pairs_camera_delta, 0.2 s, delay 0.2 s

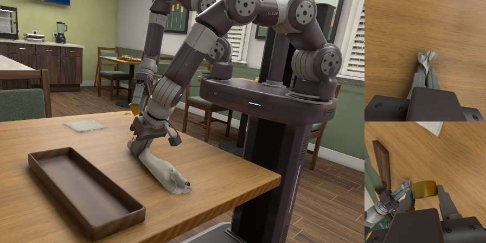R -166 -56 1051, -16 86 -48, 4 49 87, 48. L -127 84 847, -40 70 58, 75 -10 65, 8. Base. Camera 332, 10 -96 -26

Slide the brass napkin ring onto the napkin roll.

R: position x=-5 y=+19 z=-46 rotation rx=+4.4 ry=-43.1 rz=+13.9 grip=-10 | L: position x=+0 y=-6 z=-1 rotation rx=+0.1 ry=+0.0 rz=+0.0 grip=-1
